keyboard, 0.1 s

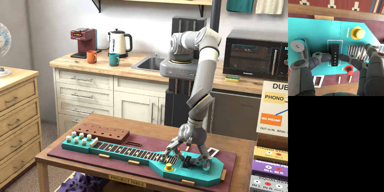R 195 756 1253, -12 99 5, -93 -13 33, 21, tips 0 -25 158, 30 95 176, 0 19 160, -30 95 177. Base. Camera 809, 1 35 94, 100 -2 0

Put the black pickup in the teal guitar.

> d2 r8 w2 q1 z12 thumb 0 -5 1 index 0 7 -4 middle 0 7 0 ring 0 9 -4
